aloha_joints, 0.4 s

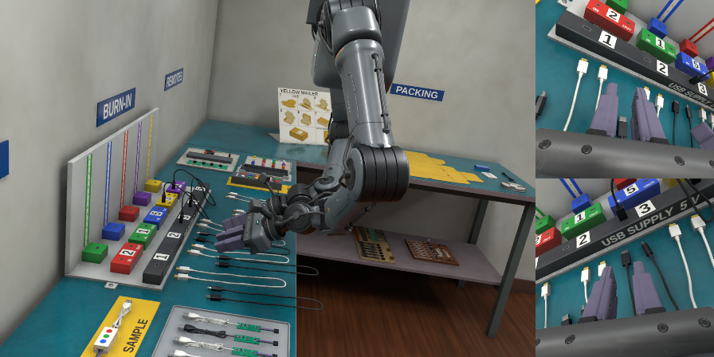R joints -18 1 -73 79 72 -8 -154, 245 32 54, 87 -2 -49, -14 -97 -21, 23. L joints -18 46 -74 107 62 -12 -131, 245 198 74, 86 -13 -50, 4 -95 32, 21. Torso joints 588. Base. Camera 148 1327 605, 1 -95 -30, -99 -5 14
[-0.306, 0.805, -1.299, 1.875, 1.082, -0.204, -2.281, 0.22, -0.315, 0.020, -1.272, 1.375, 1.254, -0.144, -2.682, 0.25, 0.588, 0.000, 0.000, 0.000]

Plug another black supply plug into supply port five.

[-0.298, 0.800, -1.327, 1.828, 1.095, -0.187, -2.480, 0.22, -0.297, 0.008, -1.309, 1.302, 1.270, -0.151, -2.866, 0.25, 0.588, 0.000, 0.000, 0.000]
